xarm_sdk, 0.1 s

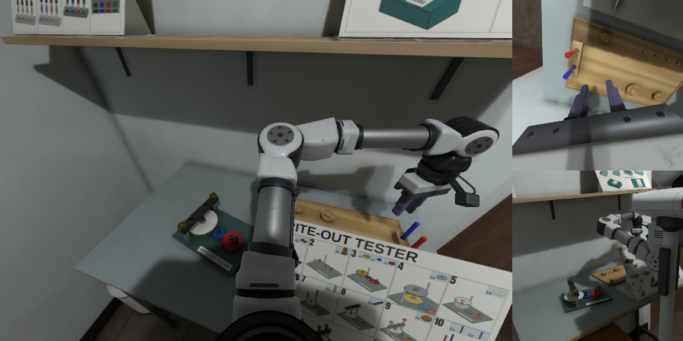R 633 -334 1086, 0 0 -100, -37 93 1, 30. Base. Camera 254 15 1474, 77 14 -63, 17 -98 0
arm.set_servo_cartesian([633.3, -334.4, 1085.8, 179.7, 0.0, -158.5])
arm.set_gripper_position(235)
base.move(0.0, 0.0, 0.0)

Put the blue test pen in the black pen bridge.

arm.set_servo_cartesian([641.7, -376.5, 1085.8, 180.1, 0.4, -159.4])
base.move(-0.2, 0.0, 0.0)
